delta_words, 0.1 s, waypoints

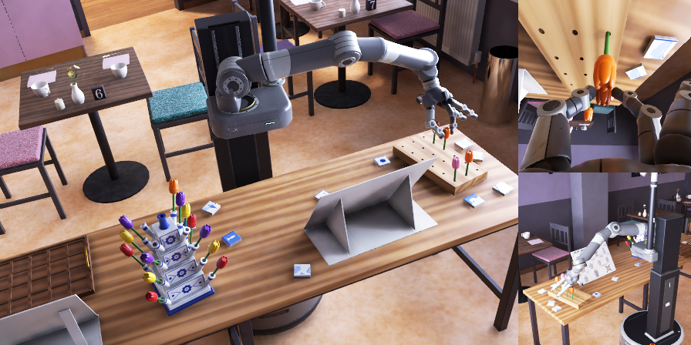R 603 1166 1715, 25 85 -46, 88 0 47, 25, tips 0 -26 176, 30 124 157, 0 22 179, -30 124 157. Base. Camera 1296, -6 60 80, 99 10 0

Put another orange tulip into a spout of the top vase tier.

R up 4 tipaway 0 close 17t500509497i500491507m500484494r500493506 B500500500
